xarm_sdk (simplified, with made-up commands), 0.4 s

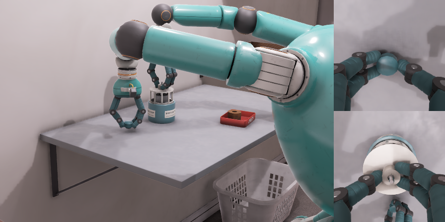R 599 17 860, 1 -1 -100, -100 1 -1, 15, tips 0 -16 145, 12 15 146, -12 16 146. L 598 185 763, 1 -1 -100, 58 81 0, 20, tips 0 18 145, 12 -19 146, -12 -18 146. Base. Camera -360 1195 1206, 60 -75 -28, -78 -62 2
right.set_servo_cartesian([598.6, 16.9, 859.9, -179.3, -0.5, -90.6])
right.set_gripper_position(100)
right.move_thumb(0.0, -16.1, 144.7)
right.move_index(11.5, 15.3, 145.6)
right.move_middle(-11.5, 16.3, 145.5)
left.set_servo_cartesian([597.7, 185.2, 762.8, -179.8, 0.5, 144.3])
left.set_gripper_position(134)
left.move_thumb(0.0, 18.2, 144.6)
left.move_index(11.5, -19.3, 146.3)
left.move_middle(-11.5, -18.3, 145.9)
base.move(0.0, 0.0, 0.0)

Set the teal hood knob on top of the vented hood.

right.set_servo_cartesian([598.5, 16.8, 858.0, -179.4, -0.5, -90.6])
right.set_gripper_position(111)
right.move_thumb(0.0, -17.8, 144.9)
right.move_index(11.5, 16.9, 145.6)
right.move_middle(-11.5, 17.9, 145.6)
left.set_servo_cartesian([597.9, 184.6, 773.5, -179.7, 0.3, 144.5])
left.set_gripper_position(36)
left.move_thumb(0.0, 3.8, 139.1)
left.move_index(11.5, -8.0, 142.6)
left.move_middle(-11.5, -7.2, 142.4)
base.move(0.0, 0.1, 0.0)
